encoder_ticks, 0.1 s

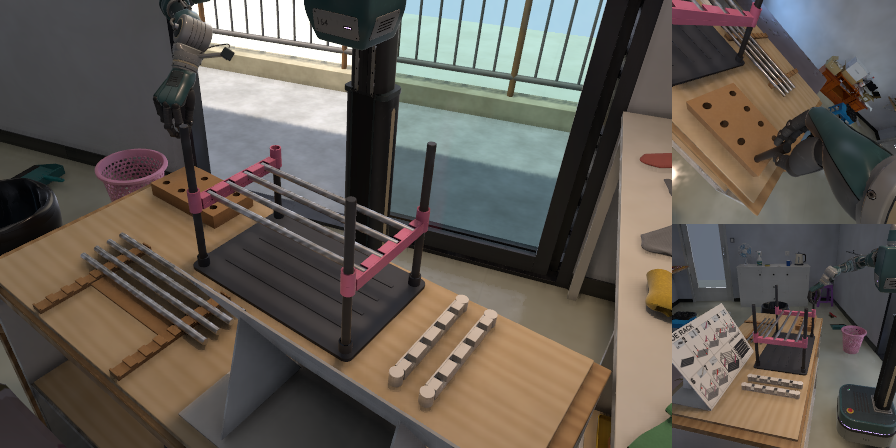R joints 55 67 -72 130 41 -62 54, 452 -161 935, 0 0 -100, 96 27 0, 9, tips 15 34 125, 24 57 125, 7 60 126, -10 40 64, -21 39 58. Torso joints 735. Base. Camera 1195 863 1536, -65 -50 -58, -62 79 2
2671,2815,1225,3530,2518,1337,2660,9,15,34,125,24,57,125,7,60,126,-10,40,64,-21,39,58,735,0,0,2048

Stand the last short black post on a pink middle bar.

2694,2818,1240,3543,2553,1314,2652,0,15,39,123,24,56,125,6,57,125,-10,40,63,-21,39,57,735,0,0,2048
